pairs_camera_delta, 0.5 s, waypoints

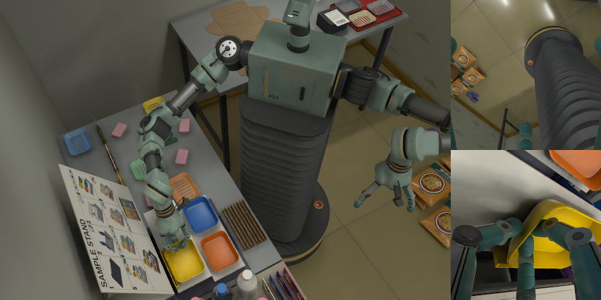R -156 311 1359, 18 81 56, 45 44 -78, 9, tips 0 -13 146, 9 7 146, -10 6 147. L 443 122 1169, 5 57 82, -92 35 -20, 142, tips 0 82 147, 71 -41 147, -71 -41 147. Base. Camera 1419, -4 -58 -82

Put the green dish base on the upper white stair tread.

R: position x=-4 y=-16 z=-12 grip=+4 thumb thumb_x=+0 thumb_y=-2 thumb_z=+1 index index_x=+4 index_y=+0 index_z=+0 middle middle_x=-2 middle_y=+1 middle_z=+0 | L: position x=+0 y=+0 z=+0 rotation rx=+0.0 ry=+0.0 rz=+0.0 | base forward=+0 left=+0 turn_left=+0.0
